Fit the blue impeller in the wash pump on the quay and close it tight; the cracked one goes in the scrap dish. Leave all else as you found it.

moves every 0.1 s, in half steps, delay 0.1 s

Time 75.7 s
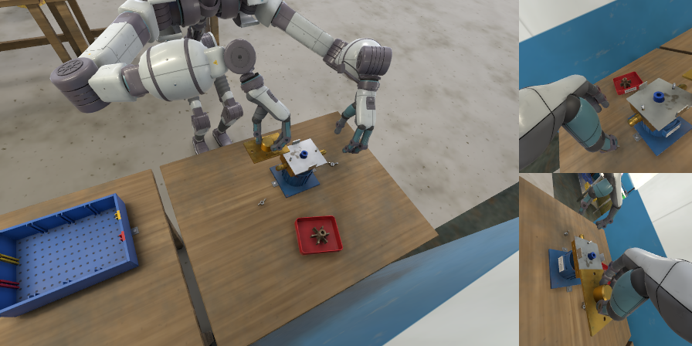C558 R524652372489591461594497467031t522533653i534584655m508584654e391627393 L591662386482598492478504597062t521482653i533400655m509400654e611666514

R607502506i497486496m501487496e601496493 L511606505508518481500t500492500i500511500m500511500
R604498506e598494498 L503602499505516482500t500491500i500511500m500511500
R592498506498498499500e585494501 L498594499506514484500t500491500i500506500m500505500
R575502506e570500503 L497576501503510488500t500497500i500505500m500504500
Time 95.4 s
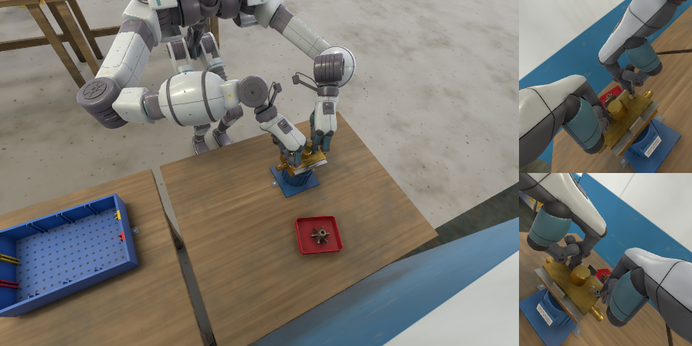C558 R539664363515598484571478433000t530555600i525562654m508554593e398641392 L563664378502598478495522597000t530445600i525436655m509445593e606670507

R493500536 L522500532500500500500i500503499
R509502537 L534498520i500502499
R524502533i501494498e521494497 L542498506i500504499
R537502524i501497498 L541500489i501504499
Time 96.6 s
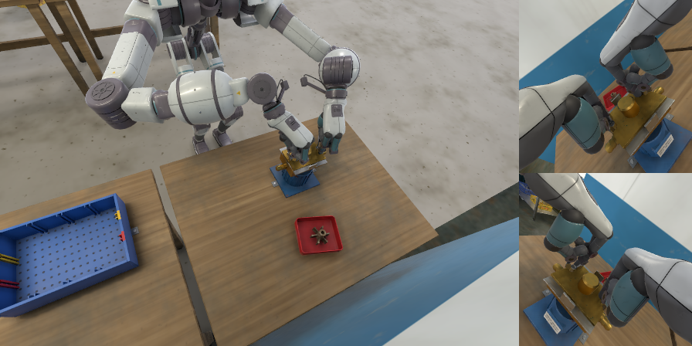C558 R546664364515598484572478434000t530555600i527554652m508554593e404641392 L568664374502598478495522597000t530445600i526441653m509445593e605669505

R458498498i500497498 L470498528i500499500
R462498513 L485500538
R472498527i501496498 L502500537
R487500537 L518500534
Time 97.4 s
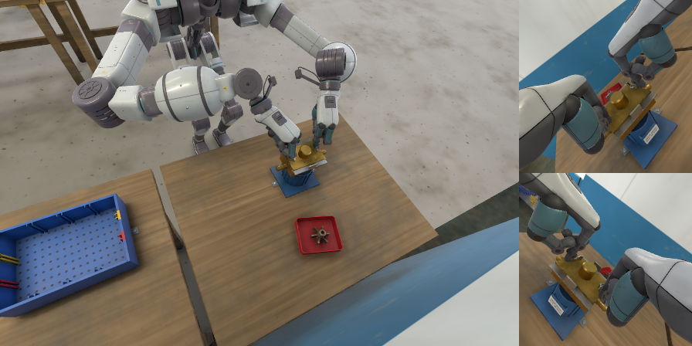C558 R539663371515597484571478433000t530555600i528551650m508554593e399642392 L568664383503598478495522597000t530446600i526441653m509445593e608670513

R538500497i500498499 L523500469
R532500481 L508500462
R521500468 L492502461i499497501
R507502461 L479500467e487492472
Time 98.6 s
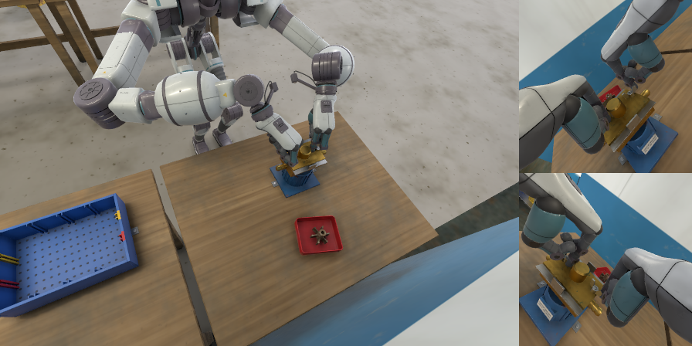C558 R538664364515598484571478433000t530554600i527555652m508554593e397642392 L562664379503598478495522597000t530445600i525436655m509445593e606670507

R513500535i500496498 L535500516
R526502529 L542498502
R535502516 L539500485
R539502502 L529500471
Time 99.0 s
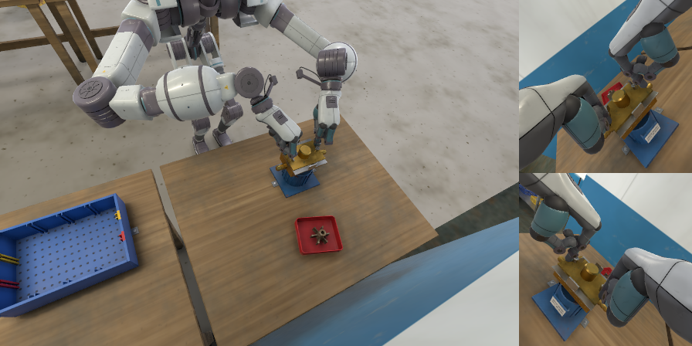C558 R539663371515597484571478433000t530555600i527551650m508554593e399642392 L568664383502598478495522597000t530445600i526442653m509445593e608670512

R536500485 L514502464
R526502472e523494498 L499502461i500499500e490490472
R512502464 L484500466
R497500462 L471500476i499499500
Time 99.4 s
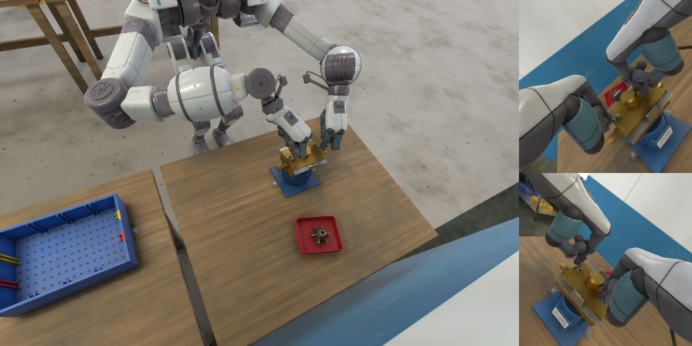C558 R547663369515598484571478433000t530554600i528549649m508554593e406641391 L572664377502598478495522598000t530446600i526442653m509445593e607669507

R484500466 L462500489i499498500
R469500470 L460500502
R457502481 L463500516
R452502499 L468500529i499499500
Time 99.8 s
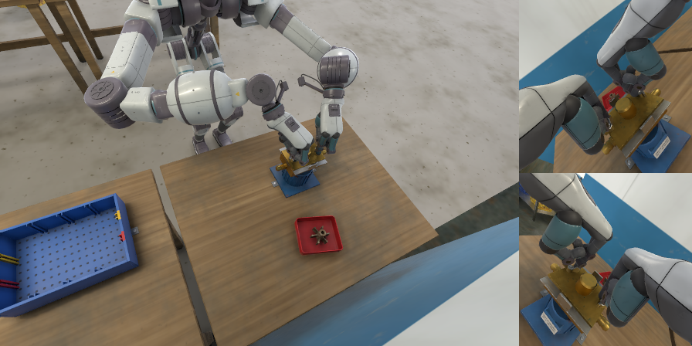C558 R544664363515598484571478433000t530555600i527555651m508554593e402641392 L566664375502598478495522597000t530446600i526440654m509445593e605669505

R462498518i501495498 L486498539
R475498531i501494498e472496503 L507498540
R493500539 L524500533
R508500539 L533500519
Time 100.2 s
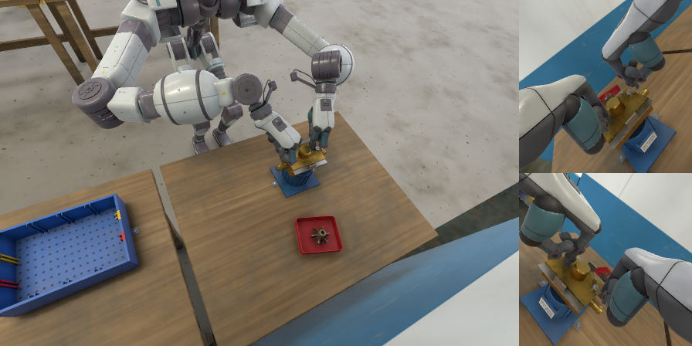C558 R537663366516597484571478433000t530554600i527555652m508554593e396641392 L563664382503597478495522597000t530446600i526439654m509445593e607671510

R522500532i501496498 L537500505
R532500521 L539500492
R535500509 L532500480
R534500496i499501500 L520498470
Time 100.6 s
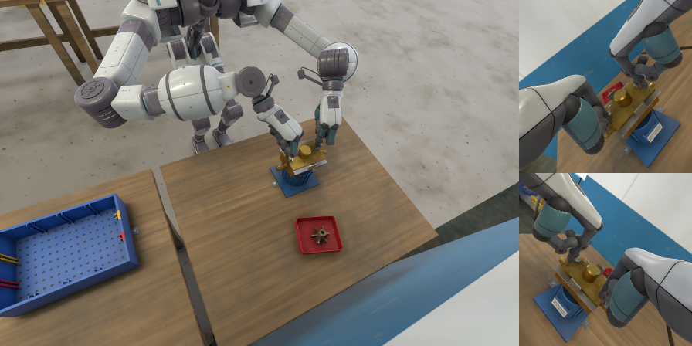C558 R541663372515598484571478433000t530554600i527552650m508554593e402642392 L570664383502598478495522597000t530446600i526441653m509445593e608670512

R525498483 L507498468i499497501
R518500476e513492499 L497498469i499496501
R510500473 L491500475
R505500474 L485500476
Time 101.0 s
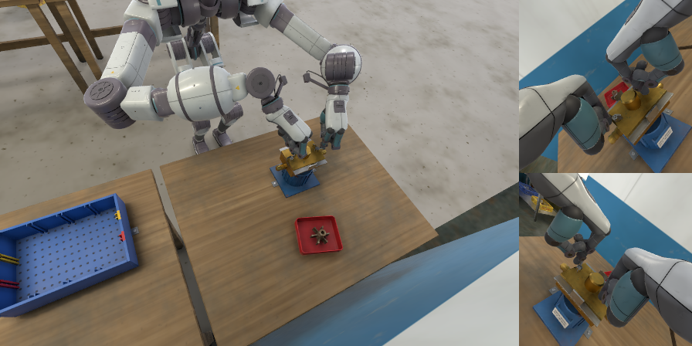C558 R546663369515598484572478434000t530554600i528549649m508554593e406640392 L572663378502598478495522598000t529447600i526443653m509445593e607669508

R499502476 L480502480i499495502
R496502478 L480502487i499494502
R495502482 L484502492i499496501
R494502487
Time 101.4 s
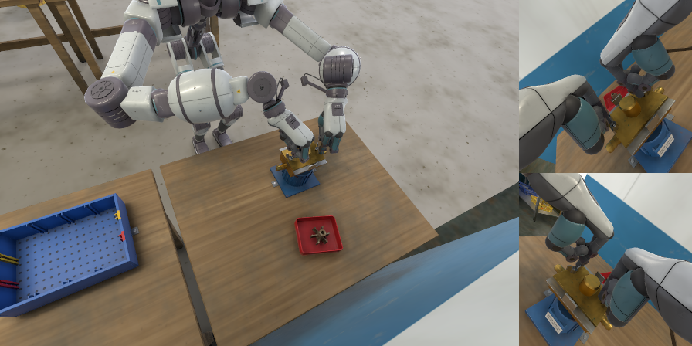C558 R547663366515598484572478434000t530554600i528549649m508554593e406641391 L570663375503598478495522597000t530445600i526439654m509445593e605669505

hold
Li499496501
Li499495502
R494498494
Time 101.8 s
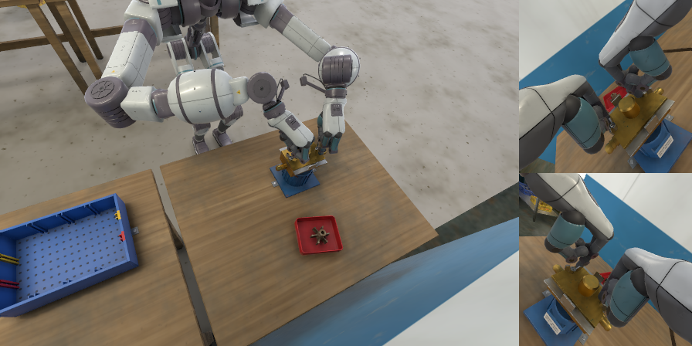C558 R547663366515598484571478434000t530554600i528549649m508554593e406641392 L569663375503598478495522597000t530445600i525437654m509445593e605669505

R497494501
R498480503 Li500503499
R494456501 Li500505499
R481446499 L494500501i501506498
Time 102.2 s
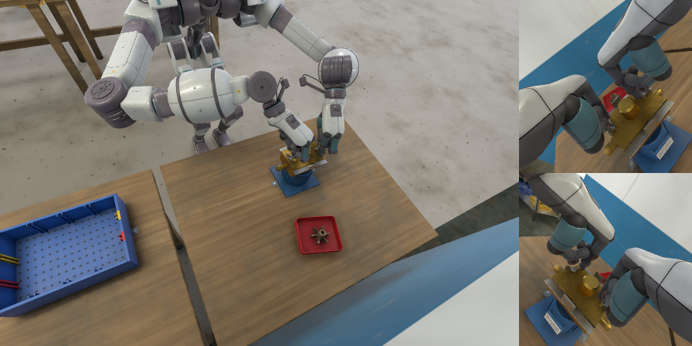C558 R547661366515598484571478433000t530555600i527552650m508554593e406639391 L569663374503598478495522597000t530445600i525435655m509445593e605669505

R462454496i499502501 Li501506498
R455470496i499505502e460482502 Li500504499
R463480495i499505503 Li500503499
R481490499i499504502 Li501506498
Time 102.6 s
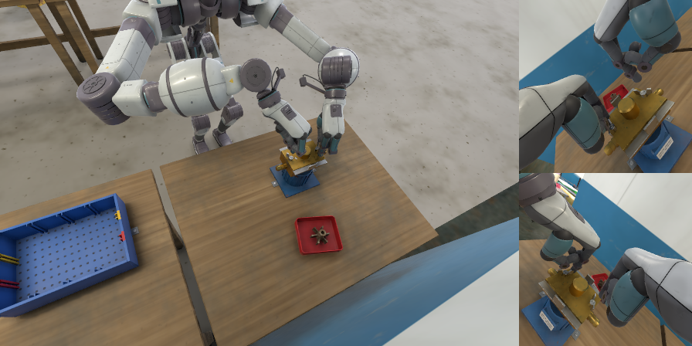C558 R540652365515598484571478433000t530555600i526557652m508554593e400635392 L569663374503598478495522597000t530445600i525435655m509445593e605669505

R493498500
Li501510497
hold
Li502511496
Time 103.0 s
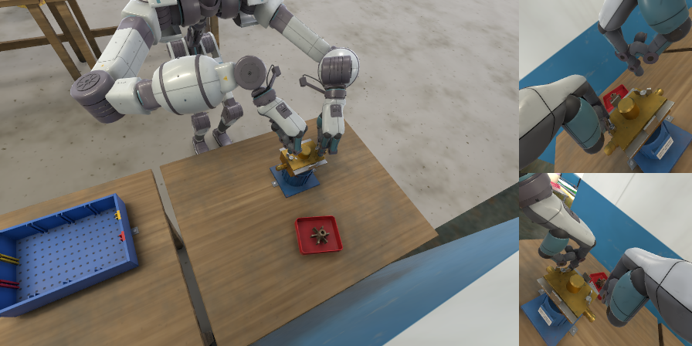C558 R538652365515598484571478433000t530555600i526561654m508554593e399635392 L569663374503598478495522597000t530445600i525436655m509445593e605669505

Li502510497
hold
R499498502 Li501510497
hold
Li502512496
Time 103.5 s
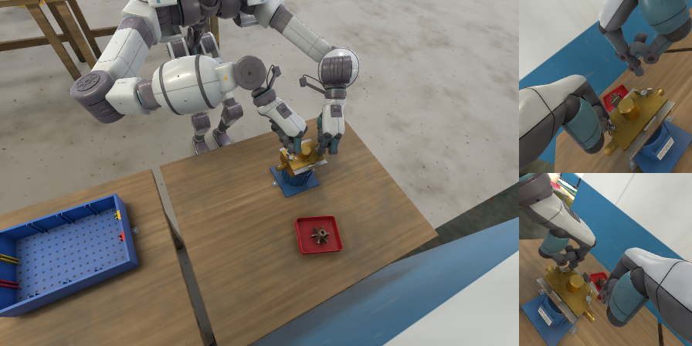C558 R538652365515598484571478433000t530555600i526561654m508554593e399635392 L569663374503598478495522597000t530445600i525438654m509445593e605669505

R499498502
hold
R499498502
R506502506
R514508512
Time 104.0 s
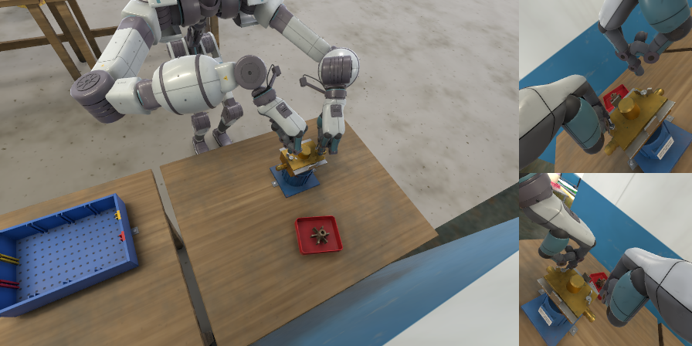C558 R538652365515598484571478433000t530555600i526561654m508554593e399635392 L569663374503598478495522597000t530445600i526441654m509445593e605669505

R527518520
R536526526500498500500
R528540523
R514548512e507520500
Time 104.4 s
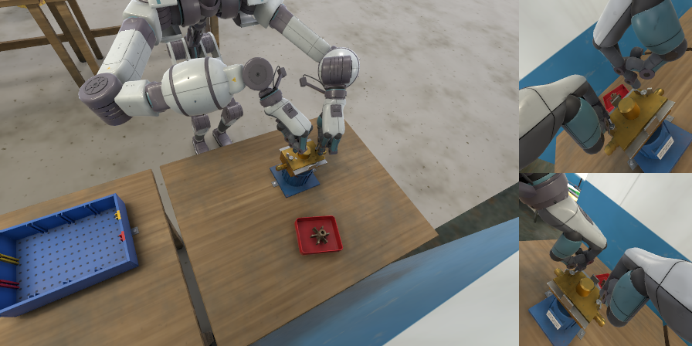C558 R545657370515598484572478434000t530555600i526561654m508554593e405638391 L569663374503598478495522597000t530445600i526441653m509445593e605669505

R502542504 Le503496502
R500528500
R503510492
R506502484
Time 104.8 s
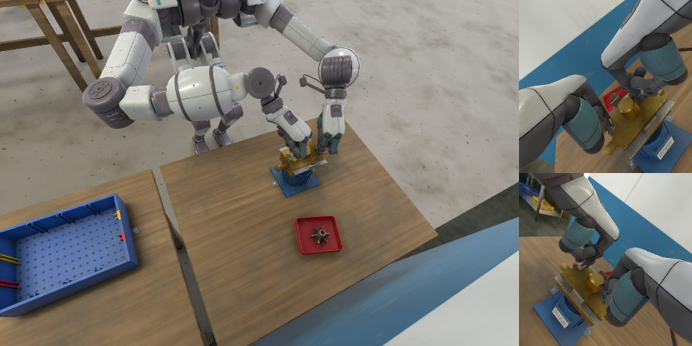C558 R546664370515598484572478434000t530555600i526560654m508554593e405641392 L569663374503598478495522597000t530445600i526441653m509445593e605668505

R506496480
R502494479
R497494483 Li501507497
R494496484
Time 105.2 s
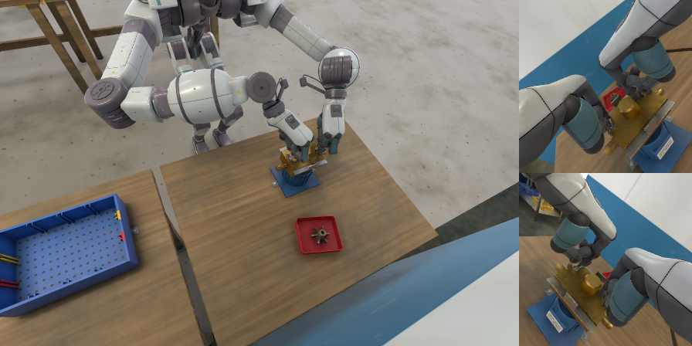C558 R547663367515598485572479434000t530555600i526559653m508554593e406641392 L569663374503598478495522597000t530445600i526441653m509445593e605668505

hold
Ri500502501 Li501509497
hold
Ri499503501
Li501507497
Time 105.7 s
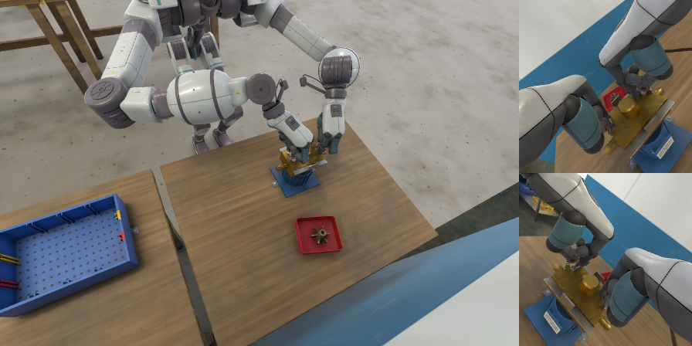C558 R546663366515598485572478434000t530554600i526558653m508554593e405641392 L569663374503598478495522597000t530445600i526442653m509445593e605668505

R497490501i499503501 L499492502i501506498
R498480506 L504480505
R492456509496502499500 L506456513498500499500i501506498
R475438512494500498500e481468499 L504438527495500497500i500503498
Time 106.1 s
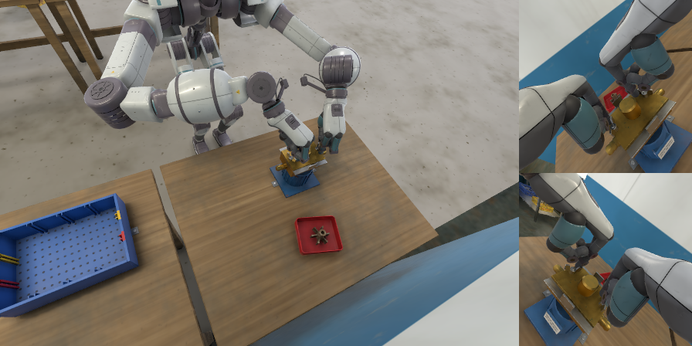C558 R546661366515598484572478434000t530555600i526561654m508554593e406639391 L570661374502598478495522597000t530446600i526443653m509445593e606667505

R443434520487500498500e446468502 L511436555489500491500i500501500
R415442530481500497500i500499500e418476508 L517442583483500486500i500499500
R402448539476502496500i500498499e400482513 L520446600481498485500i500498501
R401448537474502495500 L519446601481498485500
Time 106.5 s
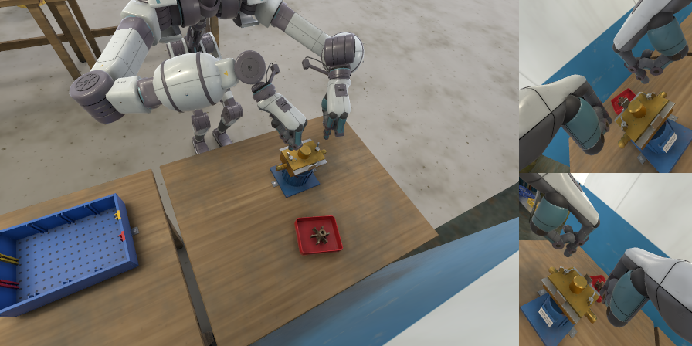C558 R534648370517595474571469437000t530555600i526561654m508554593e391634393 L573649386509595469497531595000t530447600i526442653m509445593e613664518

R411454532479500496500 L520456590483498486500
R426464525482500498500i500499500 L516464573486500488500
R448476516488500499500i500500501 L512476551491500492500
R469486511493500500500 L508484532496500495500
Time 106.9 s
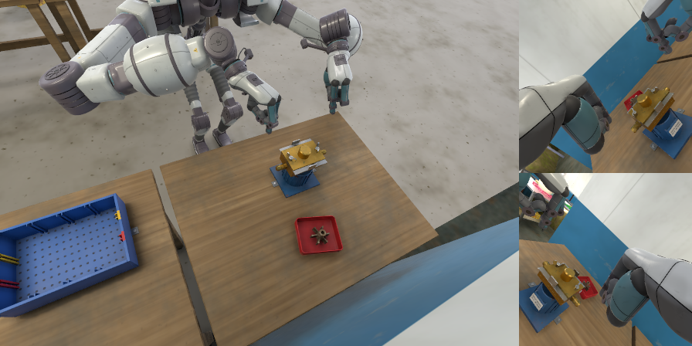C558 R517639376520589459570458442000t530555600i526560654m508554593e376632397 L576639403518589458499543590000t530446600i526440654m509445593e618663533

R485492504 L504494512
L503500502
L501502498500500500500
hold
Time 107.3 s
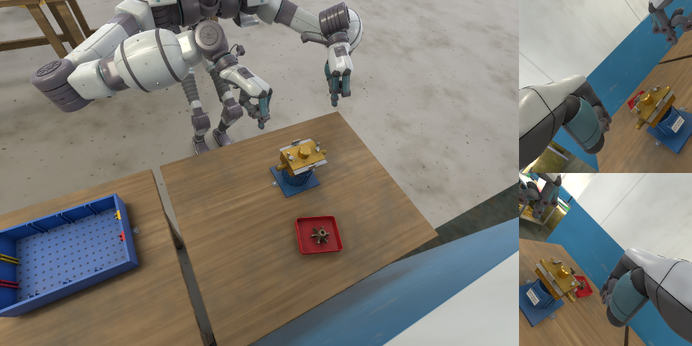C558 R514637377521588458569456443000t530555600i526560654m508554593e374632397 L577638406520588457500543590000t530446600i526440654m509445593e618662535

hold
hold
Lt500499506i499491502m499500504
L500500500t497510535i498474505m498495525
Lt494539552i498452504m497468551
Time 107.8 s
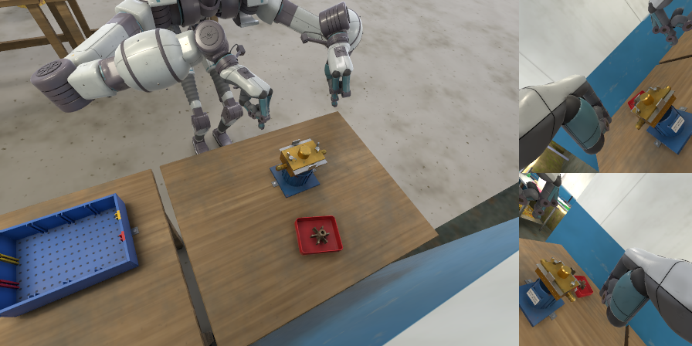C558 R514637377520588458570457443000t530555600i526560654m508554593e374632397 L577638406520588457500544590000t530445604i526436655m508446597e618663535

Lt492561541i503441498m498438552
Lt495553517i503461496m499440531
Lt498531500i504483497m500462508
Lt500512498i503488497m500482500
